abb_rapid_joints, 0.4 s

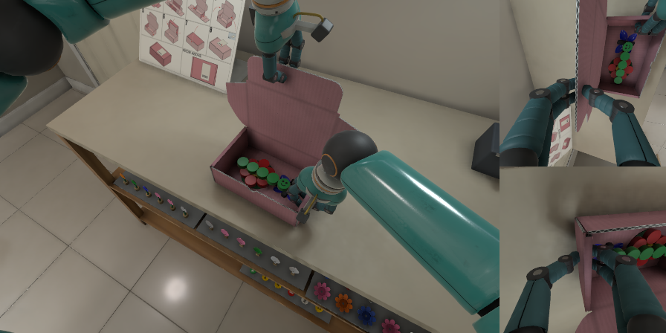R joints 110 59 -84 93 92 -65 -32, 583 -116 805, 13 19 -97, -2 98 19, 4, tips 0 -11 145, 12 10 146, -12 10 146. L joints 135 30 -82 47 94 -88 46, 685 15 1024, 30 0 -95, -95 1 -30, 0, tips 0 6 145, 12 -9 146, -12 -9 146. Torso joints 376. Base. Camera 300 -175 1320, 47 35 -81, 54 -84 -4
T_ROB_R: MoveAbsJ [109.6,58.8,-84.4,92.8,92.5,-65.0,-32.2], vmax, fine, tool0;
T_ROB_R: g_MoveTo 3.5;
T_ROB_R: Set_thumb [0.0,-10.9,144.7];
T_ROB_R: Set_index [11.5,9.6,146.3];
T_ROB_R: Set_middle [-11.5,9.8,146.5];
T_ROB_L: MoveAbsJ [134.6,30.3,-82.0,46.9,93.8,-87.9,45.6], vmax, fine, tool0;
T_ROB_L: g_MoveTo 0.0;
T_ROB_L: Set_thumb [0.0,5.9,144.7];
T_ROB_L: Set_index [11.5,-8.7,146.1];
T_ROB_L: Set_middle [-11.5,-8.7,145.9];
Set_torso [376.1];
Set_base [0.0,0.0,0.0];

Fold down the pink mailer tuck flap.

T_ROB_R: MoveAbsJ [109.5,58.8,-84.4,92.8,92.5,-64.9,-32.2], vmax, fine, tool0;
T_ROB_R: g_MoveTo 0.0;
T_ROB_R: Set_thumb [0.0,12.1,132.0];
T_ROB_R: Set_index [11.5,-9.3,137.3];
T_ROB_R: Set_middle [-11.5,-9.9,137.4];
T_ROB_L: MoveAbsJ [135.7,37.2,-86.0,64.0,89.9,-80.7,56.5], vmax, fine, tool0;
T_ROB_L: Set_thumb [0.0,-17.6,130.5];
T_ROB_L: Set_index [11.5,9.7,136.6];
T_ROB_L: Set_middle [-11.5,8.8,137.3];
Set_base [0.0,-0.1,0.0];
